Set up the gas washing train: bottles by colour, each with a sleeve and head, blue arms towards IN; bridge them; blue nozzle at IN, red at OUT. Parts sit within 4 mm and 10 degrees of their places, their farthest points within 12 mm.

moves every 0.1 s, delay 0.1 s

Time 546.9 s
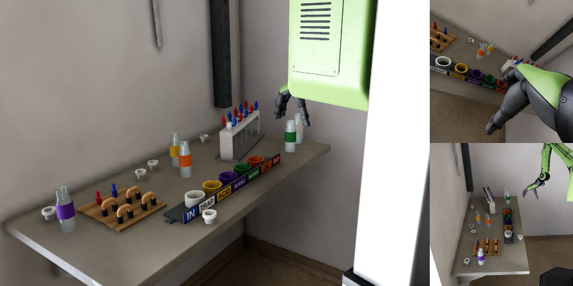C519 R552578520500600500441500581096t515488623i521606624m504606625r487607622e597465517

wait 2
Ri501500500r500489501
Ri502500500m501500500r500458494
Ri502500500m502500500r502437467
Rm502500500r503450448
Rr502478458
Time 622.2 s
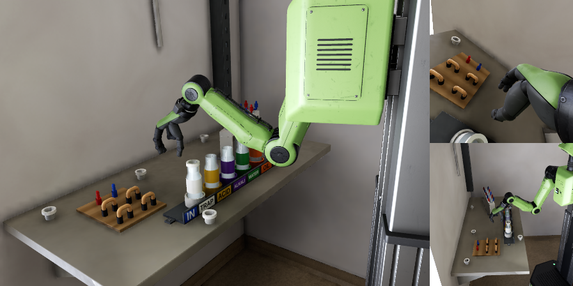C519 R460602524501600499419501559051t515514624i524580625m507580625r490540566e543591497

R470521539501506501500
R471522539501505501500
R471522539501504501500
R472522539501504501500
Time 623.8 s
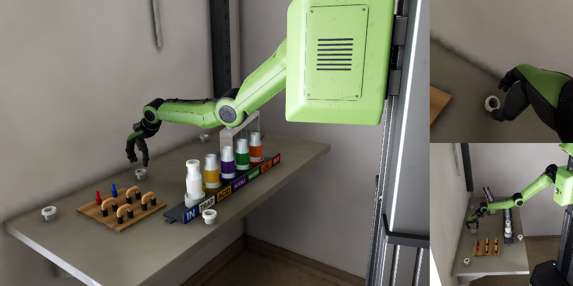C519 R428625564500600500427500568051t515514624i524580625m507580625r490540566e511567513

R500518500500498500500t500501500i500499500r500500501
R500515500t500504500i500498500r500500499
R500512499500499500500t500498500i500500501r500500501
R500509499500499500500
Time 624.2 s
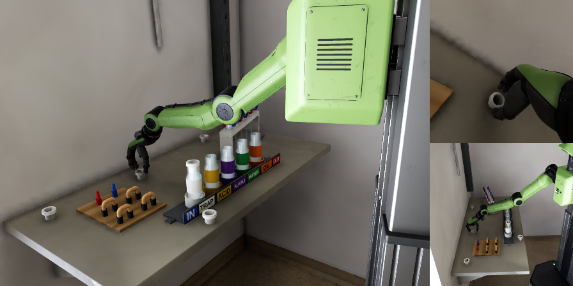C519 R428632564500600500426500567046t515517624i524578625m507578625r490540566e508564513

R500506500
hold
hold
Rt500504500i500495499m500496500
Rt500512500i500487499m500488500
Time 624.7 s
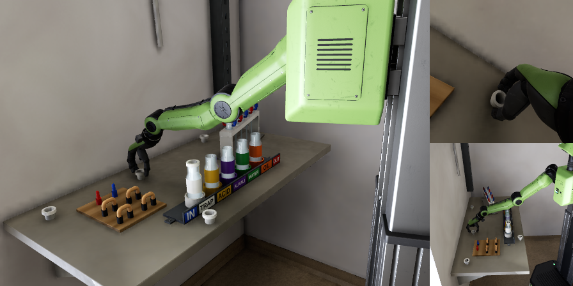C519 R428634564500600500425500566048t515515624i524579626m507578625r490540566e508563514

hold
Rt500503500i500499500m500499500r500500499
Rt501511497i499498499m499498498r500500497
Rt502520495i499494498m499494497
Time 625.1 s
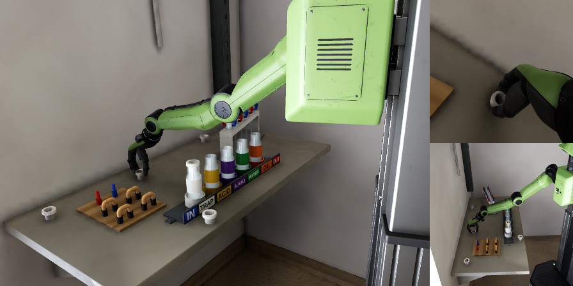C519 R428634564500600500425500566035t515520625i524570626m507571626r490540566e508563514

Rt502521494i499490497m499491496r500500497
Rt502521494i499487497m500488496r500500497
Rm500488497r500500497
Rm500489497r500500497
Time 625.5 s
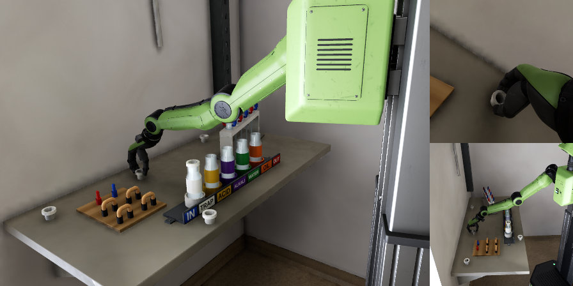C519 R428634564500600500425500566033t515524624i524571625m506572624r490540562e508563514

Rt501521494r500500497
R500498500
R500489500500501500500r500501498
R502479499500502500500
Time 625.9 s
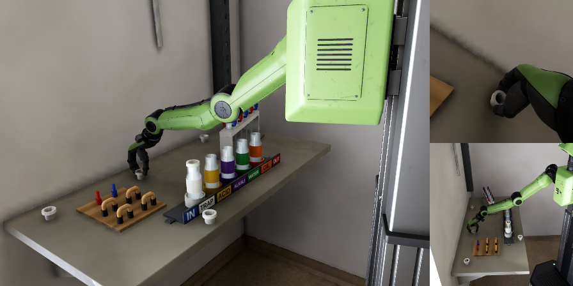C519 R428633564500600500425500567032t515523624i524570625m506571625r490540558e508564513

R507473496500503500500
R513474492500503500500r500501499
R521477488500503500500
R527480484500504500500
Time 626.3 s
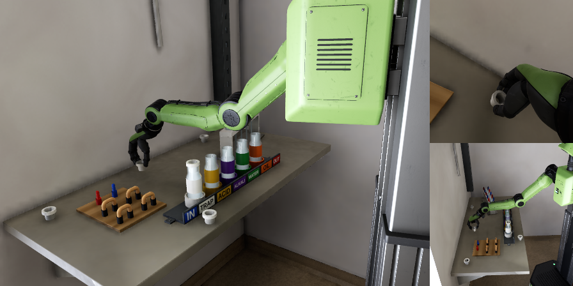C519 R431624562500600500428500569032t514523624i524570625m506571625r490541557e514570513

R533481481500504500500r500501499
R536480478500505500500
R539480476499505499500
R540479476499505499500
